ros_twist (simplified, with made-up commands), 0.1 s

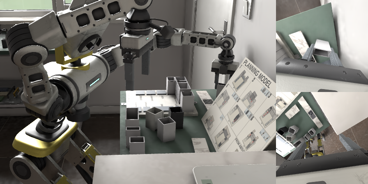R 368 -238 329, 0 0 -100, 0 -100 0, 110. L 532 442 59, 0 0 -100, 99 -11 0, 49. Base. Camera 651 -1025 648, -31 86 -40, 94 34 0

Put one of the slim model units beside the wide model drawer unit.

right_twist: {linear: {x: 0.000, y: 0.000, z: 0.000}, angular: {x: 0.00, y: 0.00, z: 0.00}}
right_gripper: {position: 0.110}
left_twist: {linear: {x: 0.000, y: 0.000, z: 0.100}, angular: {x: 0.00, y: 0.00, z: 0.00}}
left_gripper: {position: 0.043}
cmd_vel: {linear: {x: 0.000, y: 0.000}, angular: {z: 0.00}}
